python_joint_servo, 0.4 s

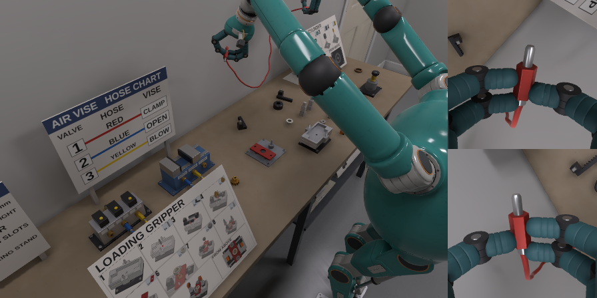R joints 129 53 -63 28 -108 99 35, 671 -383 441, 44 -12 -89, -72 54 -43, 6, tips 0 -13 129, 12 11 130, -12 9 130. L joints 146 49 -106 50 -66 85 65, 653 193 446, 46 1 -89, 70 61 37, 6, tips 0 13 128, 12 -11 130, -12 -10 130. Torso joints 448. Base. Camera 71 923 884, 47 -57 -67, -78 -63 -1
right.servo_j([2.243, 0.930, -1.100, 0.487, -1.881, 1.729, 0.609])
right.gripper.move(0.006)
right.move_thumb(0.000, -0.013, 0.129)
right.move_index(0.012, 0.011, 0.130)
right.move_middle(-0.012, 0.009, 0.130)
left.servo_j([2.544, 0.859, -1.849, 0.865, -1.144, 1.481, 1.143])
left.gripper.move(0.006)
left.move_thumb(0.000, 0.013, 0.128)
left.move_index(0.012, -0.011, 0.130)
left.move_middle(-0.012, -0.010, 0.130)
torso.move(0.448)
base.move(0.000, 0.000, 0.000)

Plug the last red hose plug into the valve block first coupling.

right.servo_j([2.197, 1.020, -1.097, 0.734, -1.863, 1.735, 0.482])
right.gripper.move(0.000)
right.move_thumb(0.000, 0.006, 0.116)
right.move_index(0.012, -0.006, 0.120)
right.move_middle(-0.012, -0.007, 0.120)
left.servo_j([2.568, 0.923, -1.893, 0.962, -1.184, 1.453, 0.885])
left.gripper.move(0.000)
left.move_thumb(0.000, -0.005, 0.116)
left.move_index(0.012, 0.005, 0.120)
left.move_middle(-0.012, 0.007, 0.120)
